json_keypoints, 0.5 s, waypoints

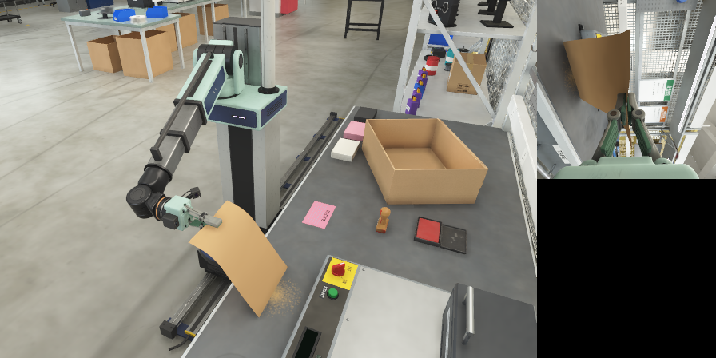R 690 358 970, 0 100 -1, -1 1 100, 1. Base. Camera 1266 773 1558, -76 -35 -55, -42 91 -1
{"arm": {"points": [690.4, 237.9, 970.4, 690.1, 357.8, 958.9, 690.0, 358.0, 980.3]}, "base": [0.0, 0.0, 0.000]}

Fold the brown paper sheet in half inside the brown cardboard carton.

{"arm": {"points": [752.7, 299.2, 1120.4, 723.9, 402.4, 1065.3, 720.5, 409.4, 1084.0]}}
